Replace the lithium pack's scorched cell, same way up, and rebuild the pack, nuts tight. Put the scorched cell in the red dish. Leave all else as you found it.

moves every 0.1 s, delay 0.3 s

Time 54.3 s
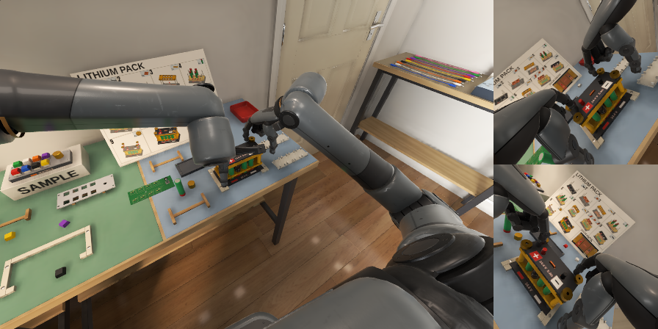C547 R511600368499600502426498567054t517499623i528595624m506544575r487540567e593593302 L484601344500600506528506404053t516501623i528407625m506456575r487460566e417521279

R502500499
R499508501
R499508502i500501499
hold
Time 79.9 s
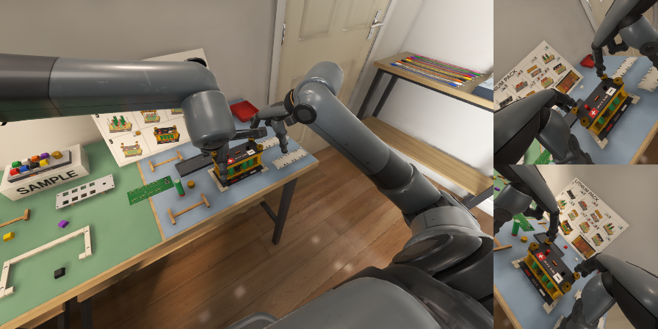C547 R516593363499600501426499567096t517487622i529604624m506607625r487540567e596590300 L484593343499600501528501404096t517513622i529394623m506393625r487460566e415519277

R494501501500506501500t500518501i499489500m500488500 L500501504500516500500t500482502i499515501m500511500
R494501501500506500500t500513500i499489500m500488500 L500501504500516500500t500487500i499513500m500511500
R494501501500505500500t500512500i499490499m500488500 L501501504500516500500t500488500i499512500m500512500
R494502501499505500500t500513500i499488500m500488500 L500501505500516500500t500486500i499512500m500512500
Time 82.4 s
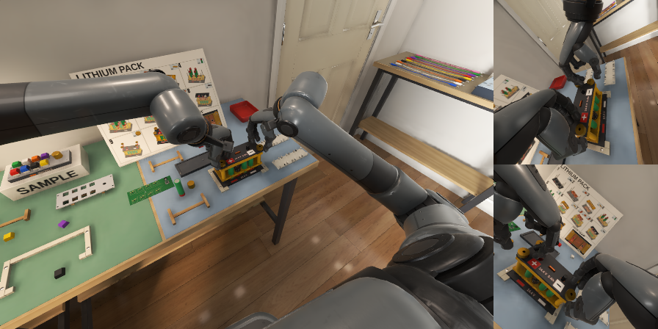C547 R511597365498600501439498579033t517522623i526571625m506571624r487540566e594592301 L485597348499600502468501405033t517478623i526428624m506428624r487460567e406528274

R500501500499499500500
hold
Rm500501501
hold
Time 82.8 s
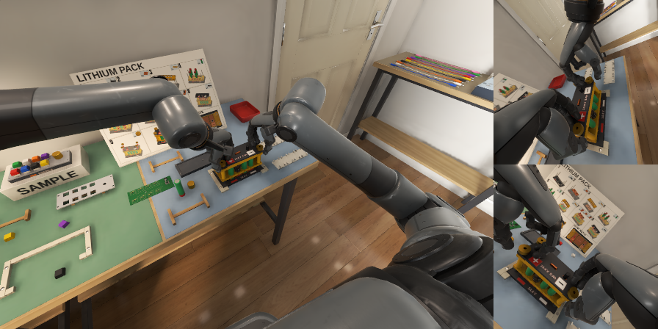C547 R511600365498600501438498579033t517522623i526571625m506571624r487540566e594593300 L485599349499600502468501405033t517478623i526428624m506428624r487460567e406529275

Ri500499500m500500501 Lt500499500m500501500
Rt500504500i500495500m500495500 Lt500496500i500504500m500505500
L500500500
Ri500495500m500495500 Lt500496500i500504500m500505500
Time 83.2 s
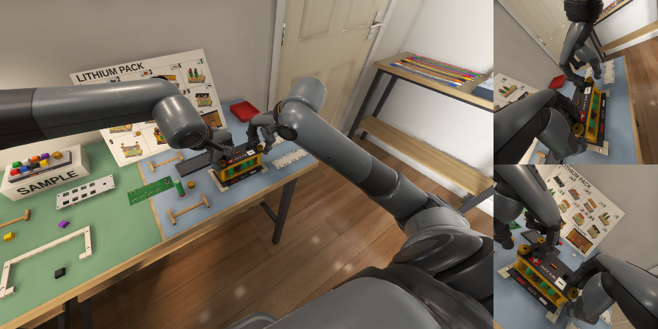C547 R511599365498600501438498578033t517522623i526571625m506572625r487540566e594593300 L485599349499600502468501405033t517478623i526428624m506428624r487460567e406529275

Rt500503500i500495500m500495500 Lt500497500i500504500m500505500
Rt500503500i500495500m500495500 Lt500497500i500504500m500505500
Rt500503500i500495500m500495500 Lt500497500i500504500m500505500
Rt500503500i500500499m500495500 Lt500497500i500504500m500505500
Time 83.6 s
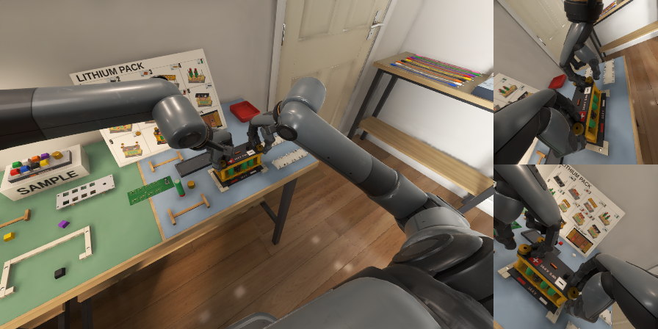C547 R511600365498600500438498578024t517526623i525566625m506566625r487540566e594593300 L485599348499600502468501405024t517474623i525432624m506433624r487460567e406529275

Rt500503501i500501500m500495500 Lt500496500i500504500m500505500
Rt500504501m500494500 Lt500496500i500505500m500500499
Rt499502500m500500499 Lt500499499i500501499m500501499
Rt500503498i500498499m500498498 Lt501495498i500502499m500503498r500500498
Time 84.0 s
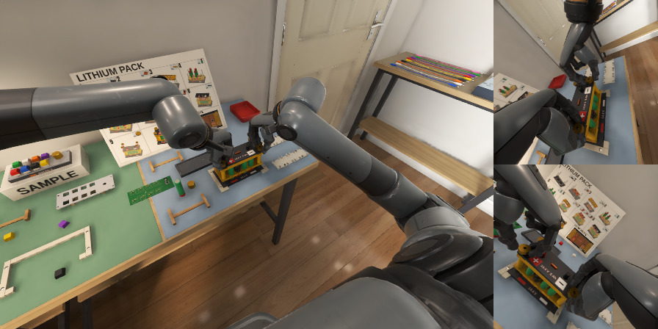C547 R511600365498600500438499578017t517529623i525564625m506560625r487540566e594593300 L485599348499600502468501405016t517470623i525436625m506439625r487460567e406529275

Rt500507497i500496498m500496497r500500498 Lt501493498i500503499m500505499r500500497
Rt501509497i500495498m500494497r500500497 Lt501494499m500504499
Rt500506499i500497500m500496499 Lr500500497
Rr500500497 Lr500500497
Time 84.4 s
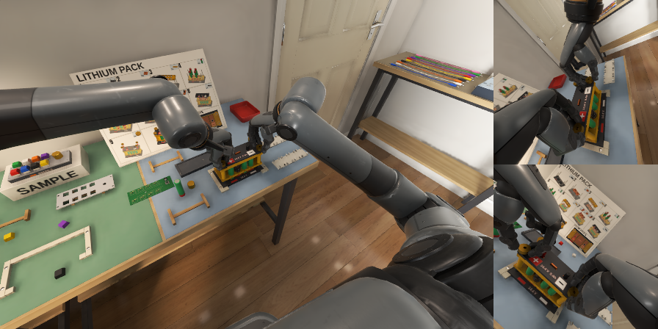C547 R511600365498600500438499578015t517531623i525564625m506560625r487540566e594593300 L485599348499600502468501405015t517469623i525437624m506440624r487460566e406529275

Rr500500497 Lr500500497
Ri500497499 Lr500500497
Rr500500497
Lr500499497
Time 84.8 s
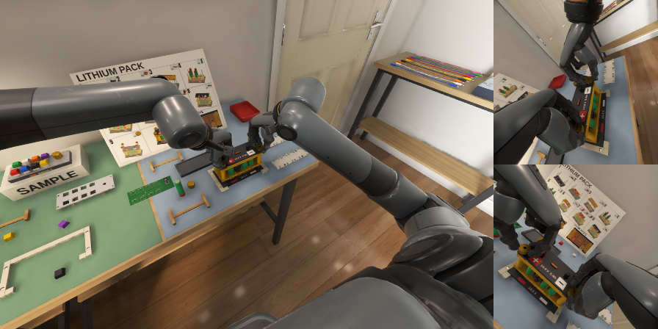C547 R511600365498600500438499578014t517531623i525564625m506559625r487540563e594593300 L485599348499600502468501405014t517469623i525438625m506440625r487460562e406529275

hold
R500498499t501506498r500501498 L500499499
R500497499 L500498499r500499498
R500496499 L500496500
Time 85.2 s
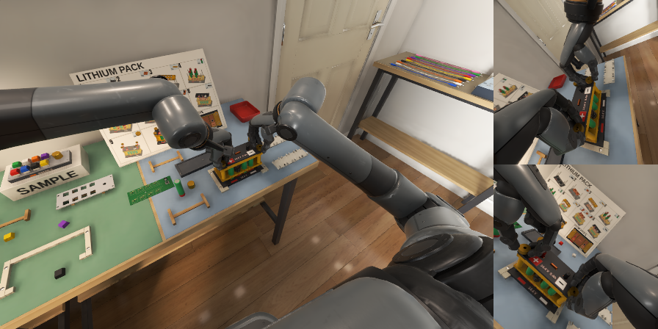C547 R511600365498600500438499578014t517531623i525563624m506559625r487540559e594593300 L485599348499600502468501405014t517469623i525438625m506440625r487459559e406529275

R500496500r500501499 L500495500
R500496500 L500496499
R500497500 L500497500
hold
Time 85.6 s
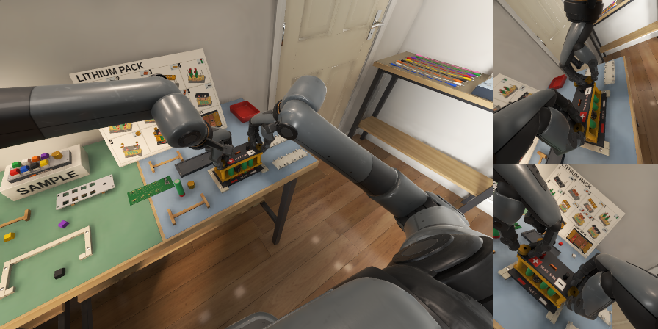C547 R511599365498600500438499578014t517531623i525564624m506559625r487541558e594592300 L485598348500600502468501405014t517469623i525437625m506440624r487458557e406529274

L500499500
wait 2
R501491496500497500500 L500491492
R502484493501492500500e501498502 L501484483
R503487488501487500500e503500498 L501489471500499500500
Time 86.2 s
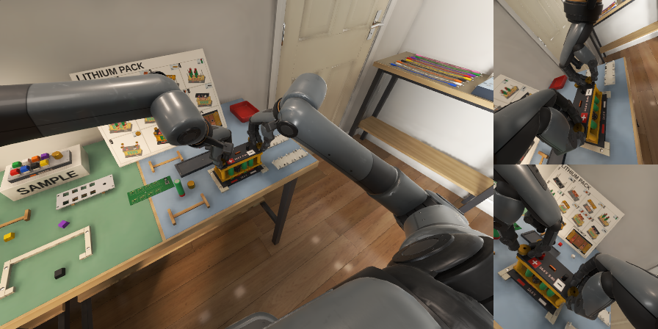C547 R511598365498600500438499578014t517531623i525564624m506559625r487542557e594592301 L485597348499600502468501405014t517469623i525437625m506440624r487458556e406529274

R504495484500483500500 L502502462t499495499i500503499
R505500483500481500500 L502517466
R505502484500481500500 L502529476r500499500
R504503485500481500500 L500536488t500494498
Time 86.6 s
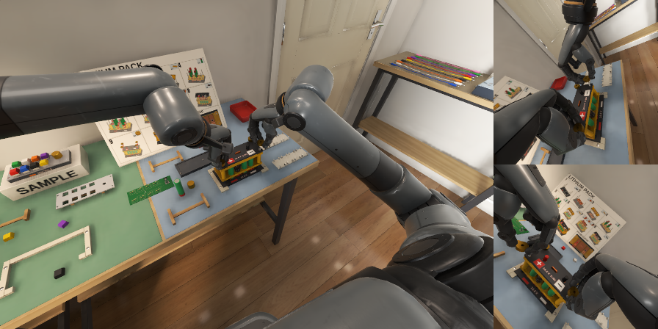C547 R512593362498600501429498571014t517531623i525564624m506559625r487542557e594591301 L485593341500600502468502405014t517469623i525437625m506440624r487458556e403525271

R504504484500481500500 L500539496
R504510484500482500500 L500536499
R504517486500484500500 L500529500
R502528491500490500500 L500520500
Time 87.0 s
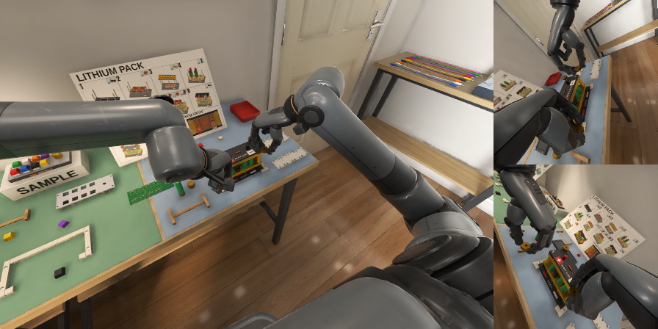C547 R514594355498600501412498548014t517531623i525564624m506559625r487542557e597592297 L485604330500600502469502405014t516469623i525438624m506440624r486457556e401527270

R501538496500495499500 L500514500
R501540499 L500510500
R500536500500500500500 L500509500
R500527499
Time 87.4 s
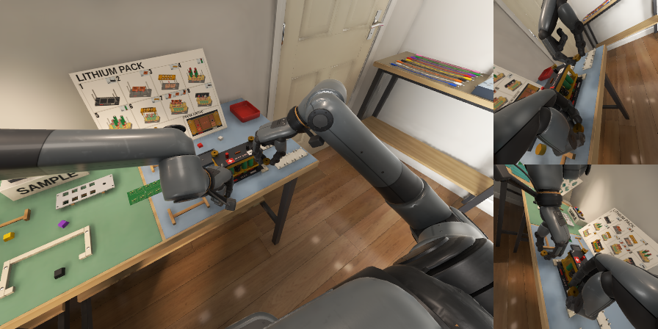C547 R515601349498600501404498527014t517531623i525564624m506559625r487542557e599594292 L486617330500600501469501405014t516469623i525438624m506440624r486457556e402533273

R500518499
R500512500
R500510500
R500506500
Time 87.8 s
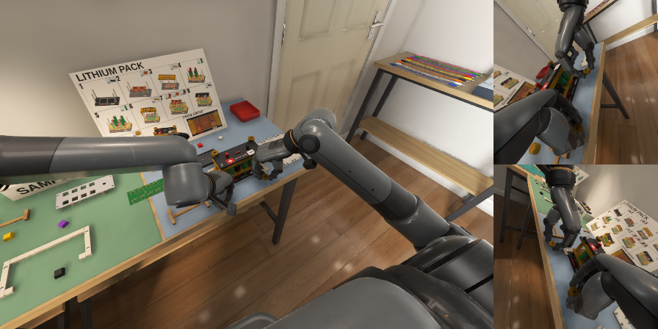C547 R515617349498600500403498525014t517531623i525564624m506559625r487542557e600598285 L486621330500600501469501405014t516469623i525438624m506440624r486457556e403535274

L500500500
hold
Rt500507498m500495498r500501500
Rt500506498m500496498 Lt501495499m500502499
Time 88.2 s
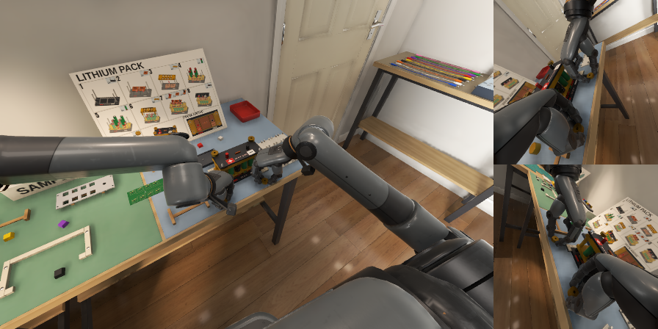C547 R515621349498600501403498525014t518531623i525564624m506559625r487542557e600599284 L486621330500600501469501405014t516469623i525438624m506440624r486457556e403535274

Rt500502500i500499500m500499500r500500499 Lt500498500i500501500m500501500
Rt500499500i500501500m500501500r500499500 Lt500501500i500499500m500499500
Rt500498500i500502500m500502500 Lt500501500i500498500m500499500
Rt500498500i500502500m500502500 Lt500502500i500498500m500498500
Rt500497500i500503500m500503500 Lt500502500i500497500m500497500
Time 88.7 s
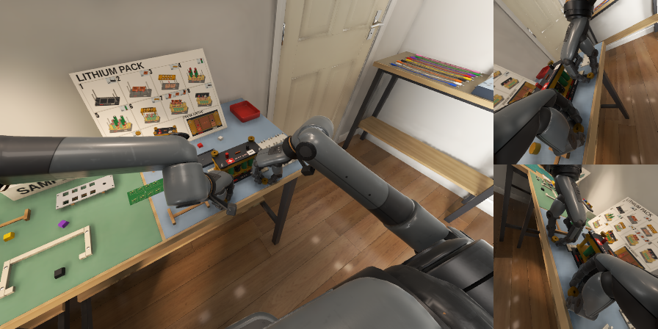C547 R515621349498600501403498525014t517531623i525564624m506559625r486543557e600599284 L486621330500600501469501405015t516470623i525438625m506440625r486457556e403535274

Rt500493500i501506500m500508500r500500502 Lt500506500i501494500m500493500r500501502
Rt500489501i501509500m500513500r500499505 Lt500506500i501493500m500491500r500501505
Rt499489501i501509500m500513500r500499505 Lr500501505
Rt499491500i501507500m500510499r500499506 Lt501502500r500501505
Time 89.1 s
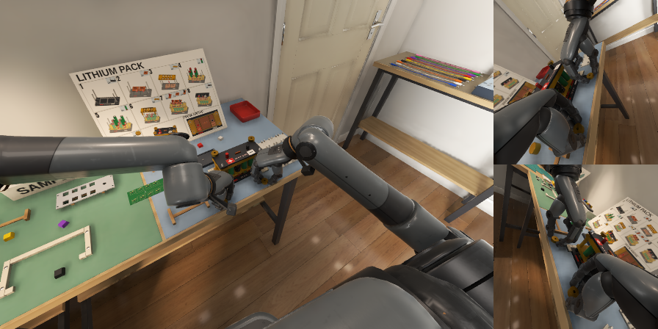C547 R515621349498600501403498525017t517530623i525566624m506561625r487542557e600599284 L486621330500600501469501405019t516472623i525435625m506438625r486457556e403535274

Rt499498500i500505500m500506499r500499505 Lt501501500r500501505
Rt500503500m500501500 Lr500501504
Ri500502500m500496500r500500502 Lr500501503
Ri500500501m500495501
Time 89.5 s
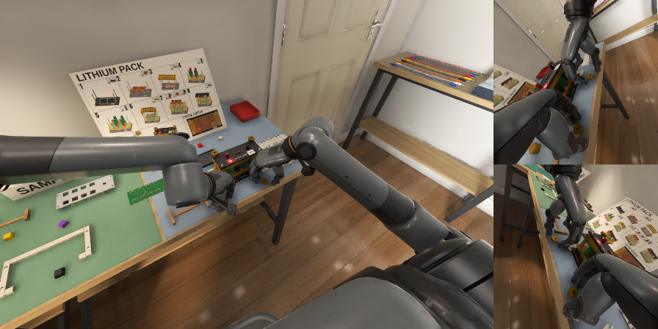C547 R515621349498600501403498525040t517518624i526574624m506575624r487541562e600599284 L486621330500600501469501405032t516477623i526429625m506429625r487458562e403535274

Rt500502500
Rt500501500i500499501
Ri500498500
hold
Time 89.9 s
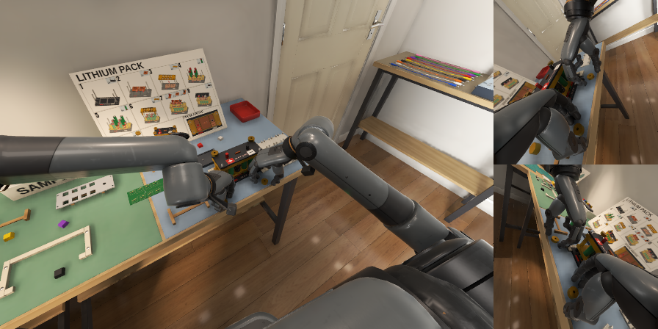C547 R515621349498600501403498525038t517521624i526576624m506573624r487540566e600599284 L486621330500600501469501405033t517478623i526428625m506429625r487460566e403535274

Ri500498500
Ri500498500
R501498500i500497500 L500497500
R500483500t500501500m500499500 L500484500
R500465500t500501500i500497500 L500470500
R500455499t499500500e497491517 L500460500
R499451501500501500500t500499500i500499500 L500455501
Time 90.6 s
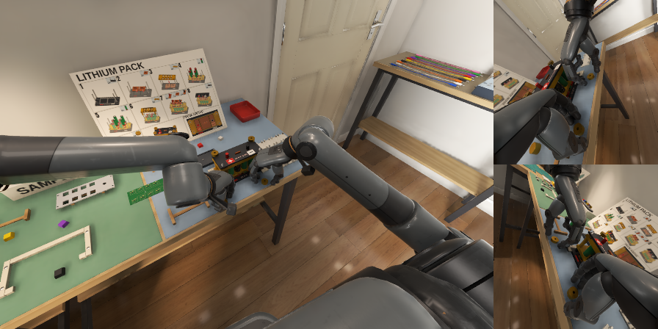C547 R515621349498600501403498526035t517522624i526574625m506572625r487540566e600599284 L486620330500600501469501405033t517478623i526428625m506429625r487460566e403535274

R496457507500505500500m500501500 L498456506
R494466514499510500500 L496462515
R492480521499514500500 L493476530
R490493525500517500500 L489491543
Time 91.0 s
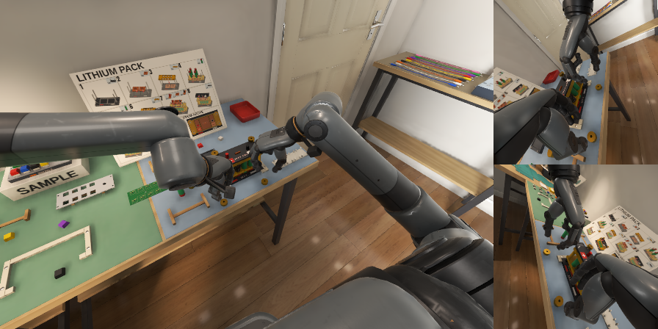C547 R515603349498600501403498526033t517522624i526571625m506571625r487540566e599595291 L486604331500600502469502405033t517478623i526428625m506429625r487460566e401527270

R489499527500519500500t500501500 L488499546
R489500528500519501500 L489501542
R489501526500519501500 L492501532e508508509
R490501525500519500500 L494501522e507505507
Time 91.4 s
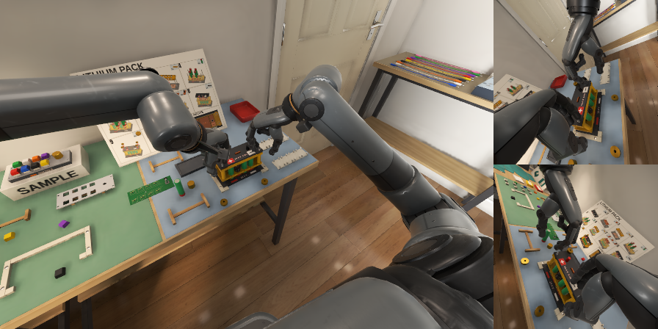C547 R512594357499600500411499545034t517521624i526571625m506572625r487540566e596591300 L483593342499600501469501405033t517478623i526428625m506429625r487460566e402526271

R490501523500517500500 L496500512e504503504
R491501519500514500500 L499500504e501501501
R495500512501509500500 L500500501
R498500505501504500500
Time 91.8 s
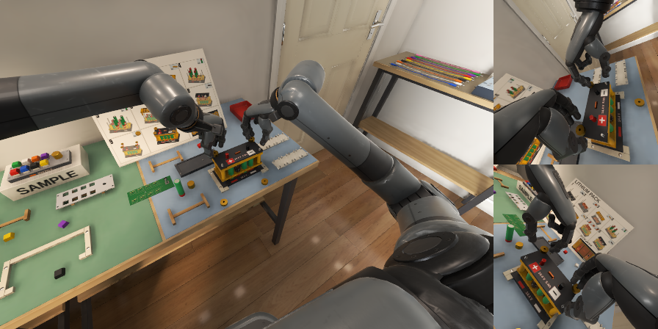C547 R507594369498600500427499569033t517522624i526571625m506572625r487540566e590589306 L479593357499600501469501405033t517478623i526428625m506429625r487460566e406530275

hold
hold
hold
hold
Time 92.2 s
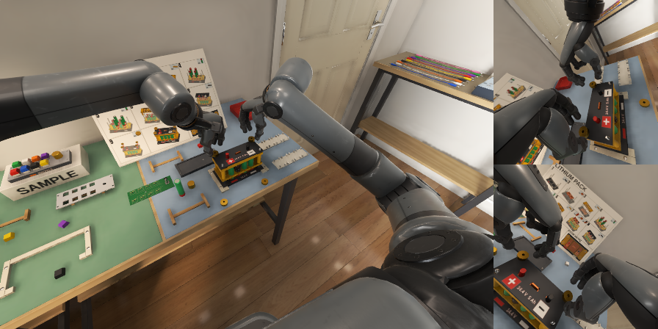C547 R505594375498600500438499579033t517522624i526571625m506572625r487540566e586589310 L479594358499600501469501405033t517478623i526428625m506429625r487460566e406530275

hold
R501506499 L499506500500501500500
R501512499500501500500 L499512500
R500514500 L500514500
R500511500 L500511500
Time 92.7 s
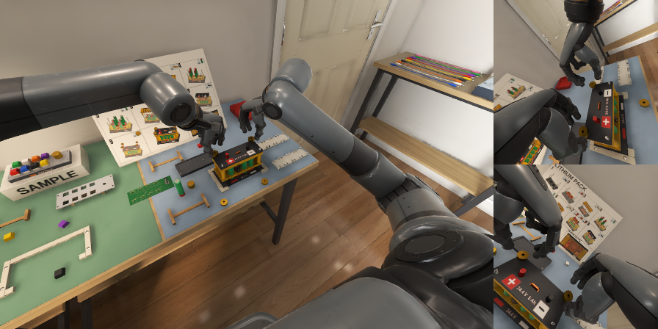C547 R505594375498600501438498579033t517522624i526571625m506572625r487540566e586589310 L479594358499600502469501405033t517478623i526428625m506429625r487460566e406530275

R500506500
hold
L500500500
hold
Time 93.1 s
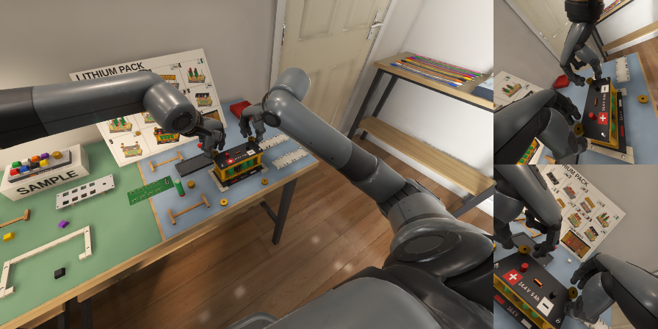C547 R505599375498600500439499579033t517522624i526571625m506572625r487540566e587591308 L478599358499600501468501405033t517478623i526428625m506429625r487460566e406533276

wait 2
Rt500505500i499493500m500495500 Lt500496500i500505500m500505500
hold
Ri499493500m500495500 Lt500496500i500505500m500505500
Rt500504500i499493499m500495500 Lt500497500i500505500m500506500
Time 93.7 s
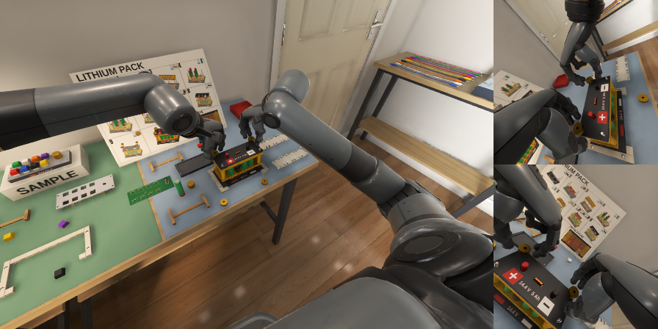C547 R505599375498600501439498579033t517522624i526571625m506572625r487540566e587591308 L478599359499600502468501405033t517478623i526428625m506429625r487460566e406533276

Rt500504500i500497499m500495500 Lt500497500i500505500m500506500
Rt500504500m500495500 Lt500497500i500505500m500506500
Rt500504500i500499500m500495500 Lt500497500i499505500m500506500
Rt500504500i500499500m500495500 Lt500496501i500501500m500501500
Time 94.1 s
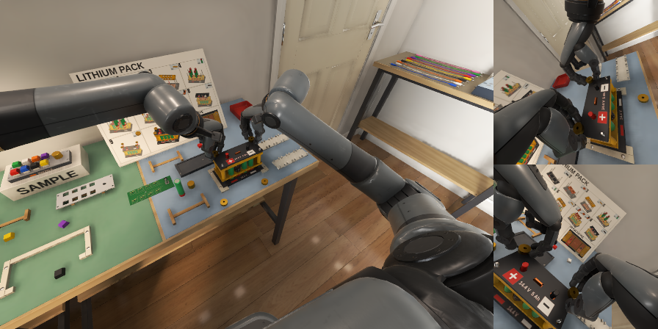C547 R505599375498600501439498579020t517528624i525564625m506565625r487540566e587591308 L478599359499600501468501405021t517473623i525435625m506436625r487460566e406533276

Rt500499500m500494500 Lt500499500i500502499m500502499
R500500499t500503499i500497499m500498499 Lt500495499i500504499m500503498r500500499
Rt500508498i500495499m500497498r500500498 Lt501492497i500506498m500506497r500500497
Rt500510497i500495498r500500497 Lt501490497i499507498
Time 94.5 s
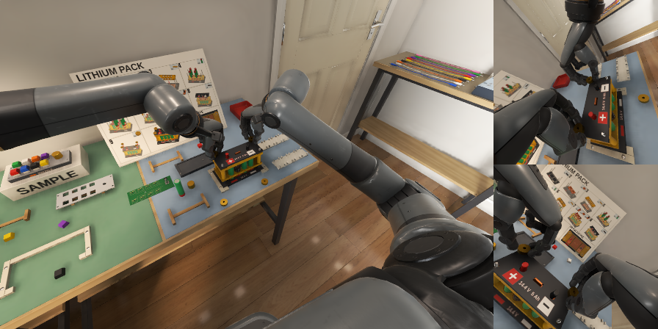C547 R505599375498600501439498579015t517531624i525564625m506560625r487540566e587591308 L478599359499600502468501405016t517471624i525438625m506439626r487460566e406533276

Rt500507498 Lt501490497i499508498m500507498r500500497
Rr500500497 Lt500493499i500506499m500505499r500500497
Rm500497498r500500497 Lm500504499
Lt500493498r500500497
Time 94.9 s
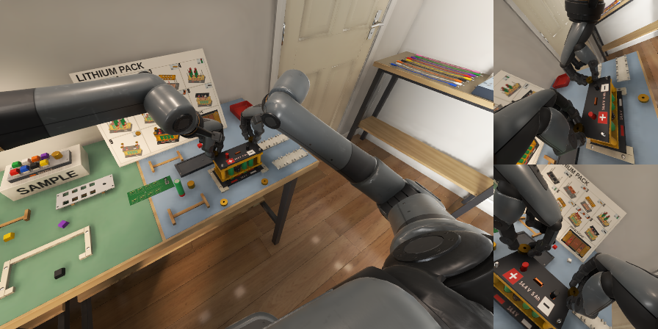C547 R505600375498600501439498579013t517532623i525563625m506560625r487540564e587591308 L478599359499600502468501405014t517470623i525438625m506441624r487460564e406533276

Rt501506498i500496499r500500497 Lt501491497m500505498
Lt501490497i499507498r500499497
L500499499t501493498i500506498m500504498
R500497500r500501498 L500498499
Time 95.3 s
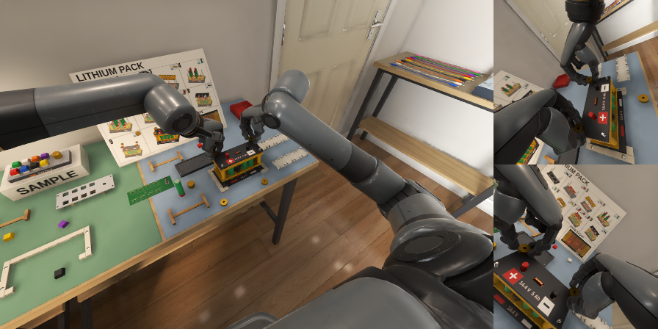C547 R505600375498600501439498579014t517532623i525563624m506560624r487540561e587591307 L478599359500600502468501405014t517470624i525439625m506441625r487460560e406533276

R500496500 L500497499r500499499
R500496499 L500496499t501491498
R500496499r500501499 L500495499t501490497i499507498m500505498r500499499
R500496500 L500496499t501491498i500506498m500504498r500499499
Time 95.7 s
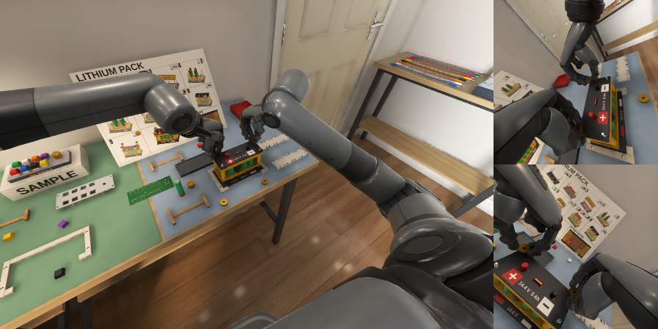C547 R505599375498600501439498579014t517532623i525563624m506560624r487541558e587591308 L478599359499600502468501405014t517470623i525439625m506441625r487459558e406533276

R500497500 L500497499t501493498m500503499
hold
Lt501492498
Li500505499
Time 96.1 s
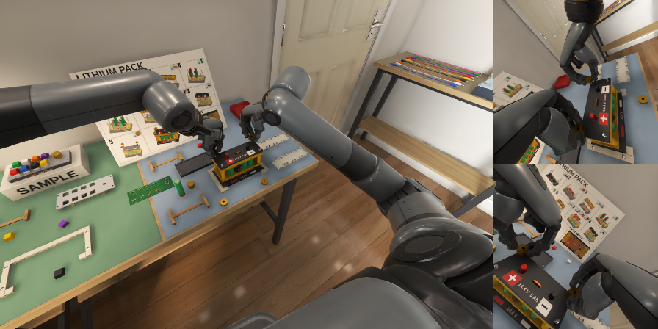C547 R505598375498600501439498579014t517532623i525563624m506560624r487542557e587591308 L478597358499600502468501405014t517470623i525439625m506442625r486457557e406532276

hold
R502495497500498500500 L502495497
R506487493500494500500 L506487491
R511485487500489500500 L513485481
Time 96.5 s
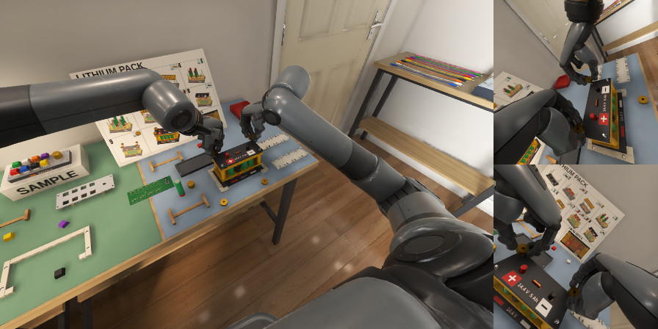C547 R505597375498600501439498579014t517532623i525563624m506560624r487542557e587590308 L478597358499600501468501405014t517471623i525439625m506442625r486457556e406532275

R516492482501484500500 L520492471
R519499479501482500500 L525500464
R519501478500481500500 L526504463
R518501479500481500500t501508498i500495499m500497499r500501500 L522511468t501491498
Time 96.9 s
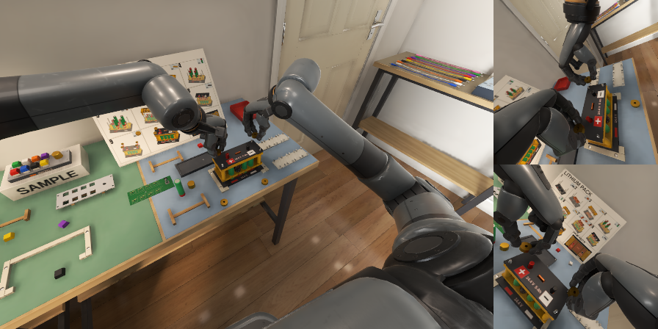C547 R508593371498600501430498571014t517532623i525563624m506560624r487542557e589589307 L482593353500600502468502405014t517471623i525439625m506441625r486457556e406529274

R518501479500482500500t501509498i500494499m500496499 L515523477t501490498i500506498m500504499
R518505479499482500500t501510498 L509533487t501491498m500503499
R517512481499482499500 L504539494t501492498i500505498e507512509
R513523485500487499500m500496498 L501537499
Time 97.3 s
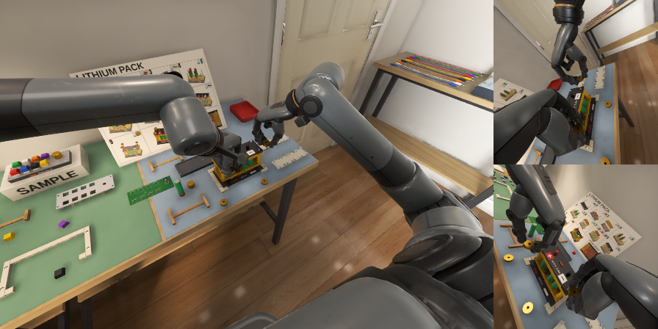C547 R516594361498600502412497548014t517532623i525563624m506560624r486543557e597590300 L492596338499600502468502405014t517470623i525439625m506441625r486457556e407525274

R508535491500493500500 L499532500
R503541496499497500500e500515482 L499524499
R501539499e498513485 L500516500
R500532500 L500512500
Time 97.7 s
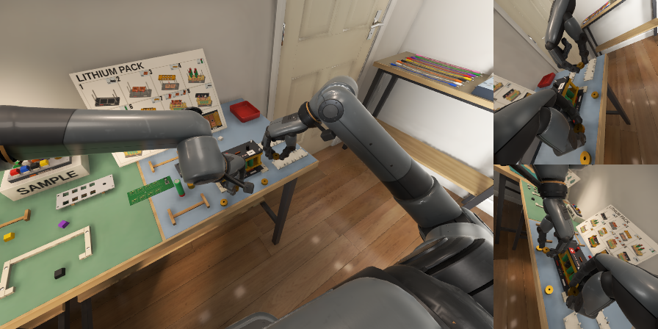C547 R523601354498600501404498528013t517532623i525563625m506560624r486543557e601592291 L494612336500600501468501405014t517470623i525439625m506442625r486457556e410530278

R500523500 L500510500
R500516499 L499507500
R500511499
R500507500 L500500500
